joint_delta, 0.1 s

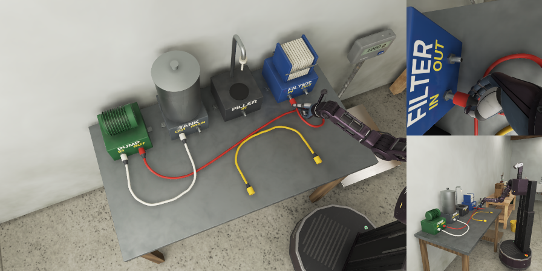R joints 18 15 5 76 9 -60 153, 590 -321 46, 93 11 -34, -28 -39 -88, 16, tips 12 23 105, 20 54 106, 6 50 105, -9 36 47, -18 35 43. Torso joints 802. Base. Camera 516 559 1488, 24 -33 -91, -85 -52 -3

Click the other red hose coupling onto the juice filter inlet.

R511502500482503507495485t502524492i498487496m499489495r500500500l500500500 B500500500
